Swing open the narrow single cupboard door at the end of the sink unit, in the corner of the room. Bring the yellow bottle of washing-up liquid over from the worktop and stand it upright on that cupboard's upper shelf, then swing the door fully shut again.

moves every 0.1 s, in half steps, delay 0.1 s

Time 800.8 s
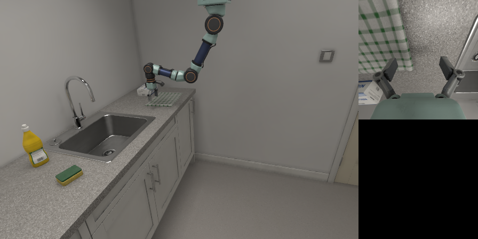C526 R437640625500600500465500406096e512597614

hold
B497498498
B490491492
B480483484
B470474476
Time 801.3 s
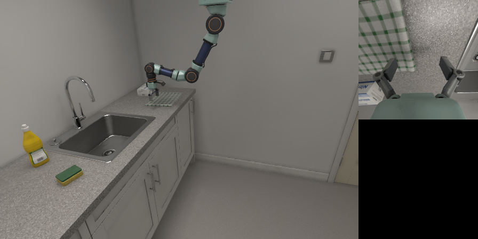C526 R441640628500600500463500407096e513597615

B462468470
B455463465
B451460462
B451460462
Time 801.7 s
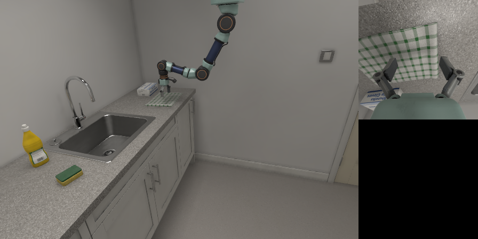C526 R464640645501600500455500411096e533597624

B450460462
B455464466
B460468469
B469474475
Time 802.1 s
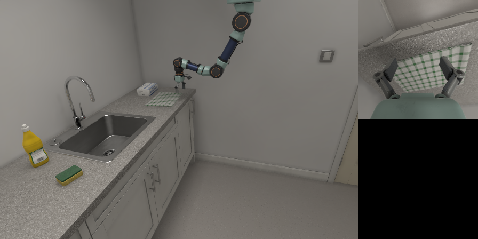C526 R494640661500600500446500416096e560597634

B478481482
B489490491
hold
hold
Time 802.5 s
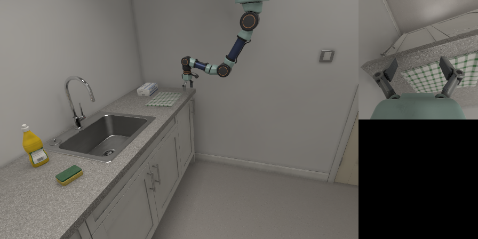C526 R506640667500600500442500419096e575597637

hold
hold
hold
hold
R500510500e500510500
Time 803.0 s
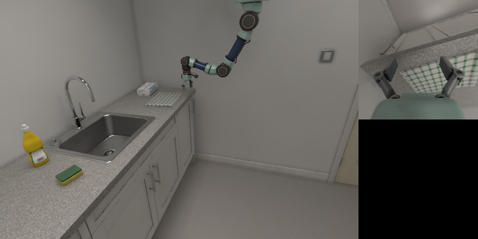C526 R505640667500600500442500419096e574597637

R500526500e500526500
R500538500e500540500
R500540500e500542500
R500530500e500534500
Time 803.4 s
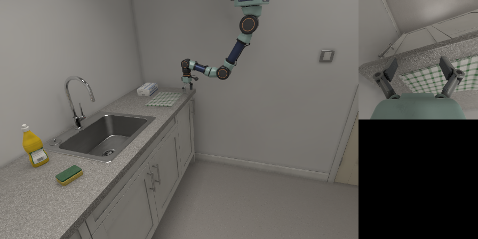C526 R505646667500600500442500419096e574602637

R500514500
hold
hold
hold
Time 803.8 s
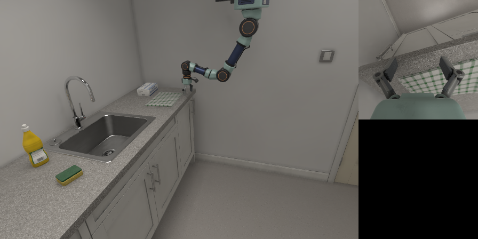C526 R505649667500600500442500419096e574606637

hold
R518512514505498507500
R535528528510494515500
R552544543514494521500
R549550553516494525500
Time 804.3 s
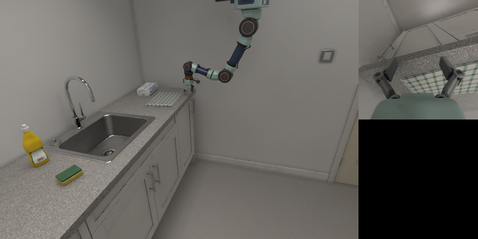C526 R509652670495600503444500417096e580608636

R552560559519496528500
R549564562521498529500
R545566565521500529500
R538564565521502529500
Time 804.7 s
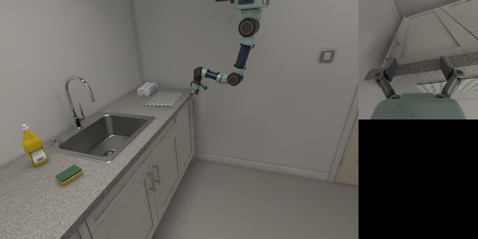C526 R519664682476596515446499416096e597613631

R535566566522504532500
R532568564523506530500
R529570565521506529500
R526564561520506526500
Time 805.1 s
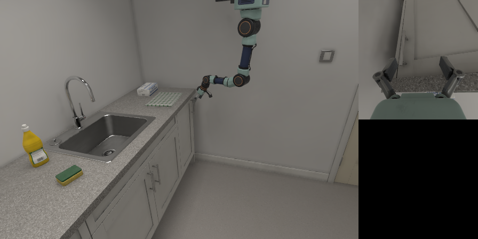C526 R527678696457586528445500417096e605615627

R525552552517506523500
R519538537514506516500
R508520523509504509500
hold
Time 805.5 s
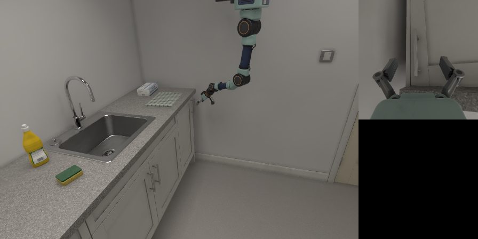C526 R531689707445573539442500419096e605615628

hold
hold
hold
R485506510500500500460
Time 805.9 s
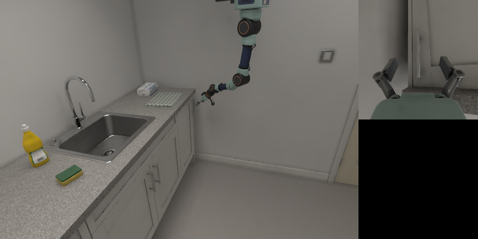C526 R531690708444572541441500419096e605615629

R470510523500500500460
R456510531500500500460
R459512530500500500460
R463510528500500500460
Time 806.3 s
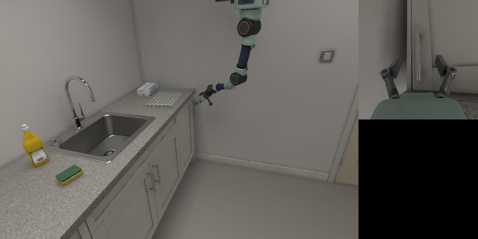C526 R526692712444572541441500419074e600613635

R470508523498500499460
R483504511498500499460
R495502504500500500469
hold
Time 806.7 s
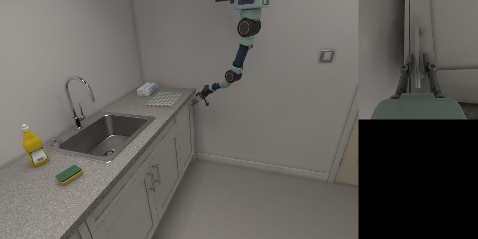C526 R519694717444572540441500419016e593611643

R499500497
hold
R502500496
R509500491500502500500
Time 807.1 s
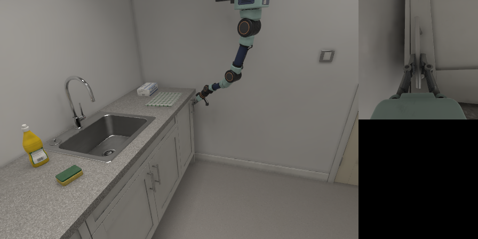C526 R520694717444572541441500419011e593611643

R521500486500504500500
R538500475500506500500
R556500462498508499500
R576500445498512499500
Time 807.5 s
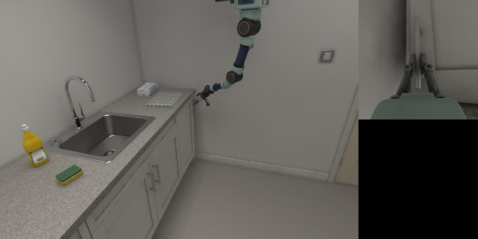C526 R523694715445572543439500421011e596612639

R583500433500514500500
R584500422500516500500
R579500420498516499500
R573500414498516499500
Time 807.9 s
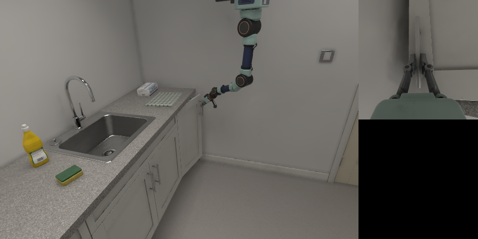C526 R541694702450572549430501428011e611615621

R565502412499516502500
R553502417499514502500
R544502421497512501500
R536502428497510501500
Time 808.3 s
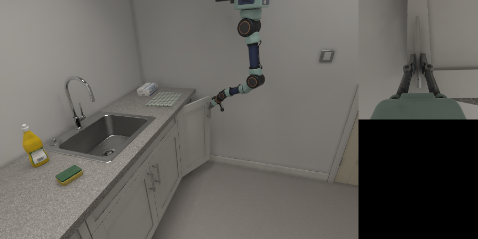C526 R555694685457572555422501438011e626612606

R528502434499508502500
R524502438500508500500
R520504436498508499500
R520504432497510501500
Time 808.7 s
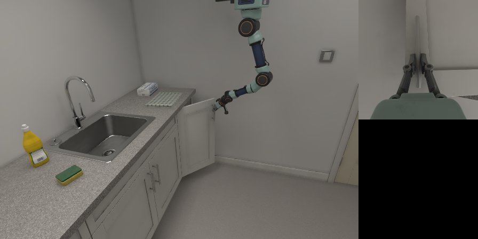C526 R563693671462572558417501444011e639608604

R519504426497510501500
R516504427499510502500
R513504428499510502500
R509504423497510501500
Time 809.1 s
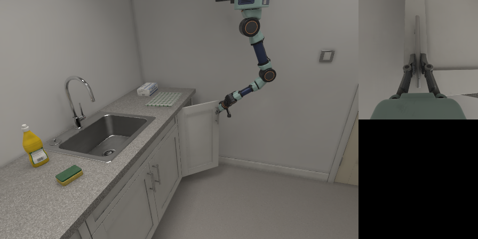C526 R567693656467572561412501452011e649606623

R507504415497512501500
R503504404499512502500
R497504394499514502500
R491504389497516501500
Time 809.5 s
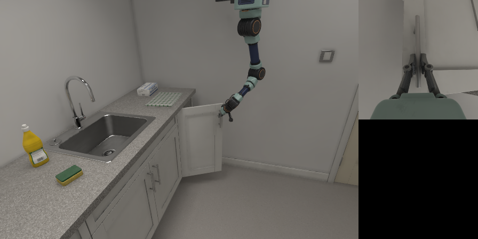C526 R570693638473572564408501461011e634609642

R484504385497516501500
R478504391497516501500
R474504400497514501500
R476504422500512500500
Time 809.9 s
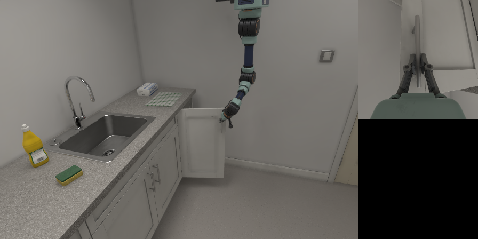C526 R567693615481572567404500472011e617614631

R481504442500508500523
R489504469
R498504490498502499500
hold
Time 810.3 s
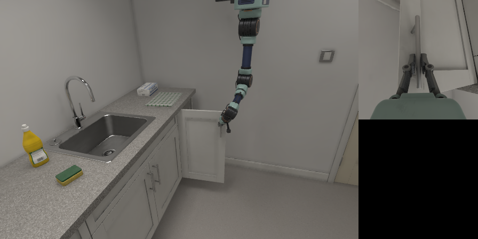C526 R563694602485572568402500479018e609615619

hold
hold
hold
hold
R502484483500498500500
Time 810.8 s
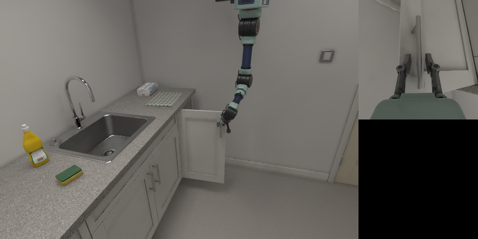C526 R563694602486572568402500479034e608615619

R505466464500494500500
R496452452500490500500
R482444457500486500540
R453438464500478500540
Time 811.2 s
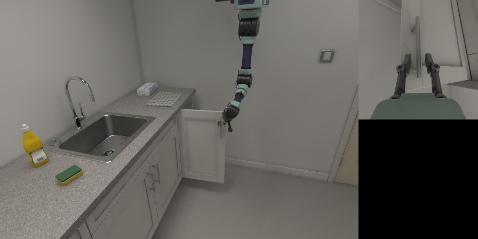C526 R564688596483572567403500475034e608615618

R431436477500472500540
R413434485502466501540
R412434487502464501540
R409432488502466501531
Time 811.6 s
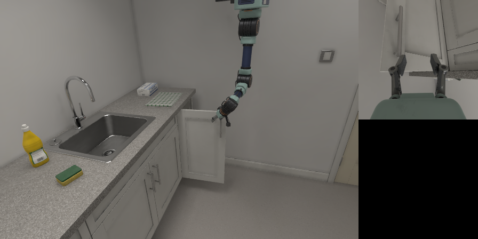C526 R551674590471573562410500457065e608615617

R407432487503466504500
R408432485504466505500
R413434485504468505500
R411432484503470506500
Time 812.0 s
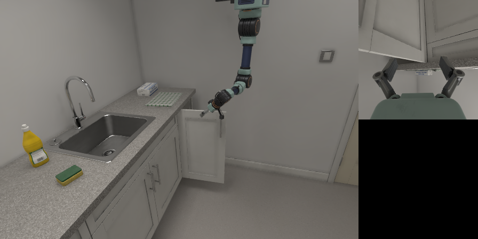C526 R532660587456572554423500436096e605615616

R410432486505470507500
R411432484505470507500
R413432485505470507500
R411430484505470507500
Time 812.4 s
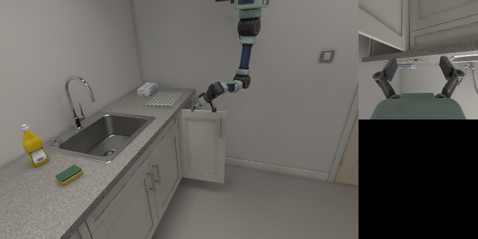C526 R514646584443569545438500421096e600614612

R415434485504472509500
R426442486504476509500
R440454489503480506500
R465472493502488505500
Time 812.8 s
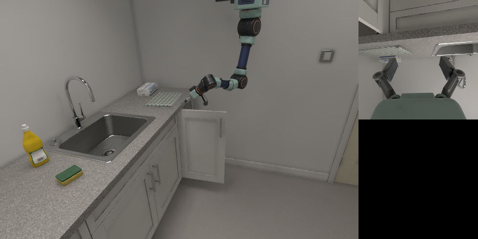C526 R496632581432565535455500411096e594612608

hold
hold
R500500500500500500500
hold
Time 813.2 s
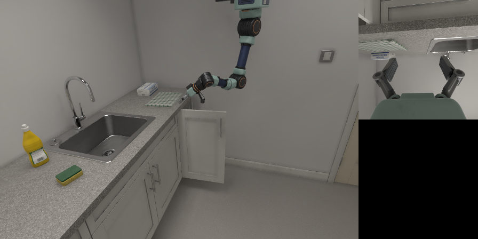C526 R492629580429563531459500409096e592612607

hold
B500503500
B501508499
B501514498
B501520498
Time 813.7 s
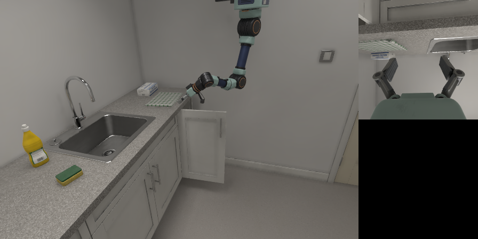C526 R491629579429563532459500409096e591612606

B501526497
B501531496
B501536495
B502541495
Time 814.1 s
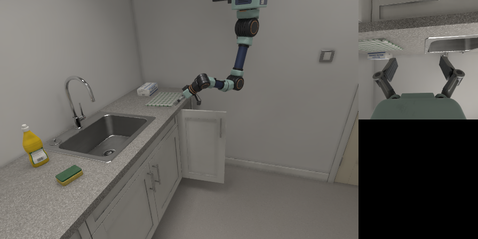C526 R484629572429563532459500409096e584612598

B502545495
B503549494
B503554493
B503559493
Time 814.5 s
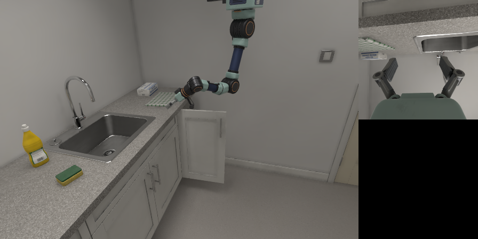C526 R472629559430563533457500410096e572612584

B503562493
B503566492
B503569491
B503570491
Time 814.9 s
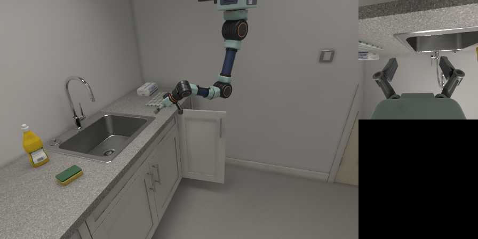C526 R454629542431563535455500411096e555612564

B504572491
B504573491
B504575491
B504577491
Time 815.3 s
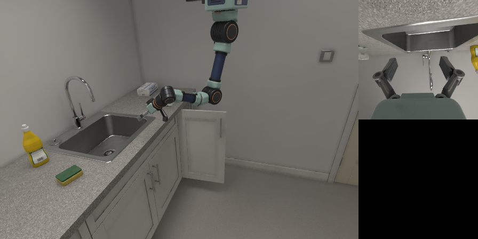C526 R433629522432563537453500412096e534612542

B504577491
B504576490
B503575490
B503574491
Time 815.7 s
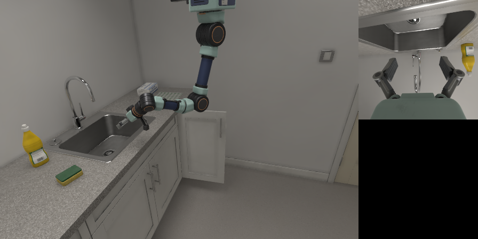C526 R410629502433563539450500413096e512612519

B504572491
B504571491
B503568492
B503565492
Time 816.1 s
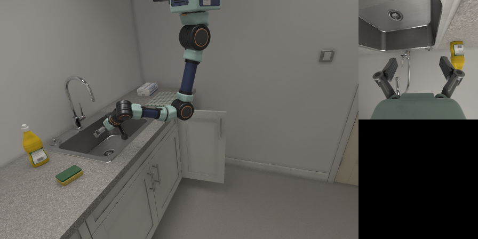C526 R387629483434563540448500415096e490612497

B503562492
B503557493
B503554494
B502550494
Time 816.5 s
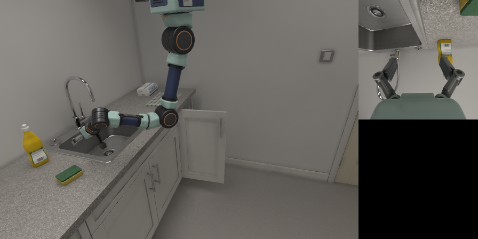C526 R367629467435563542446500416096e470612479

B502545494
B502541495
B502535496
B501530496
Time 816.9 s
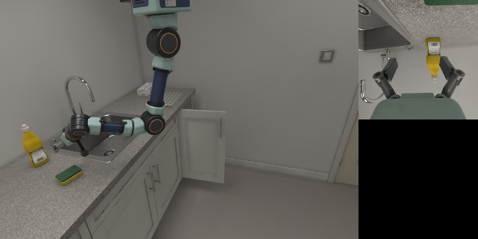C526 R352629456435563543445500417096e455612466

B501525497
B501519498
B501513498
B500508499
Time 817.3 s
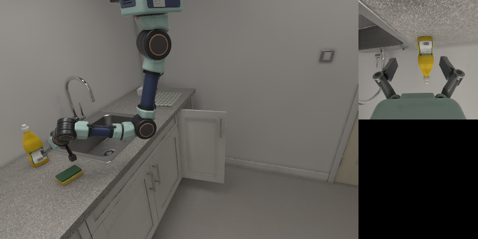C526 R344629449436563544444500417096e447612459

hold
hold
hold
hold
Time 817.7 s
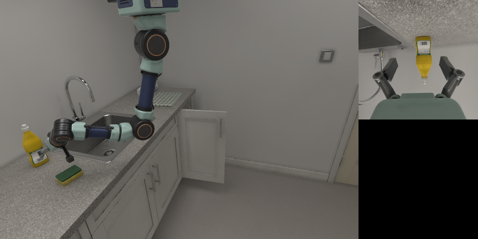C526 R343629448436563544444500417096e445612457

R477502506500506500500
R452504513500512500500
R429504519500510500500
R425508521
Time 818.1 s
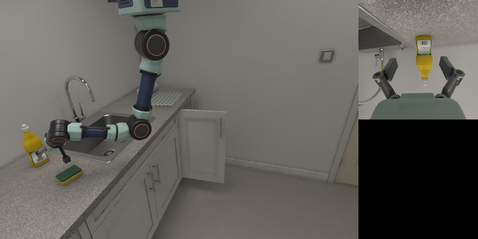C526 R338629450438563547440500420096e441610456

R431506520500498500500
R450504514500494500500
R474502507
hold
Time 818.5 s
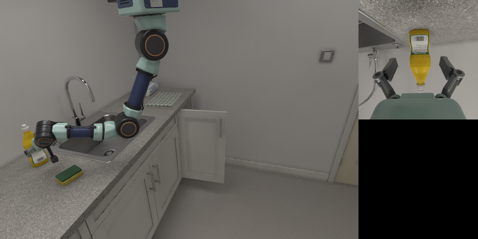C526 R324631453438563547440501420096e430606454

hold
R500500500
R496500503
R482502513499500502500
